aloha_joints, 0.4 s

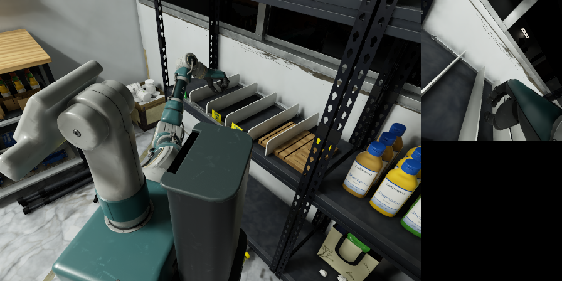R joints 45 50 62 65 -67 -86 33, 129 -825 768, -31 -10 -95, -63 -72 28, 16, tips 15 32 124, 24 62 126, 6 62 125, -10 40 66, -21 39 59. Torso joints 410. Base. Camera -159 205 1360, 23 -73 -64, -95 -32 1
[0.779, 0.873, 1.075, 1.130, -1.169, -1.494, 0.572, 0.16, 0.015, 0.032, 0.124, 0.024, 0.062, 0.126, 0.006, 0.062, 0.125, -0.010, 0.040, 0.066, -0.021, 0.039, 0.059, 0.410, 0.000, 0.000, 0.000]

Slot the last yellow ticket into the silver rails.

[0.653, 0.913, 1.283, 1.313, -1.159, -1.514, 0.229, 0.16, 0.015, 0.032, 0.124, 0.024, 0.062, 0.126, 0.006, 0.062, 0.125, -0.010, 0.040, 0.066, -0.021, 0.039, 0.059, 0.410, 0.000, 0.000, 0.000]
